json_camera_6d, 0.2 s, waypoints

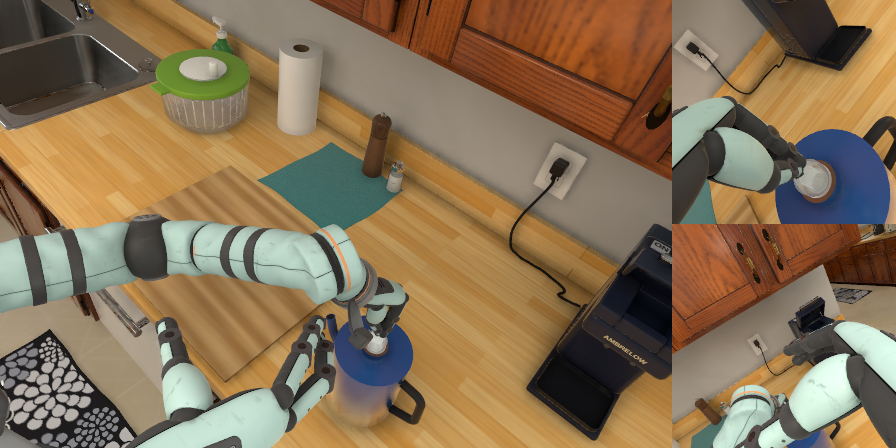R -62 73 329, -10 -47 88, 99 5 14, 81, tips 13 -10 103, 18 89 104, 3 90 105. L 64 152 707, -6 75 66, -83 33 -45, 0, tips 13 -38 103, 18 -41 105, 6 -39 103. Base. Camera 813, 11 -70 -71
{"right": {"position": [-0.062, 0.073, 0.329], "rotation": [0.114, -0.883, -0.456, 0.988, 0.053, 0.144], "gripper": 0.081, "thumb": [0.013, -0.010, 0.103], "index": [0.018, 0.089, 0.104], "middle": [0.003, 0.090, 0.105]}, "left": {"position": [0.064, 0.152, 0.707], "rotation": [0.559, 0.573, -0.599, -0.827, 0.331, -0.455], "gripper": 0.000, "thumb": [0.013, -0.038, 0.103], "index": [0.018, -0.041, 0.105], "middle": [0.006, -0.039, 0.103]}, "base": [0.000, 0.000, 0.000]}

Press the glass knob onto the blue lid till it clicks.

{"right": {"position": [-0.062, 0.073, 0.329], "rotation": [0.113, -0.883, -0.455, 0.988, 0.053, 0.144], "gripper": 0.081, "thumb": [0.013, -0.010, 0.103], "index": [0.018, 0.089, 0.104], "middle": [0.003, 0.090, 0.105]}, "left": {"position": [0.064, 0.152, 0.707], "rotation": [0.559, 0.573, -0.599, -0.827, 0.330, -0.455], "gripper": 0.000, "thumb": [0.016, -0.061, 0.091], "index": [0.015, -0.024, 0.096], "middle": [0.004, -0.034, 0.101]}, "base": [0.000, 0.000, 0.000]}
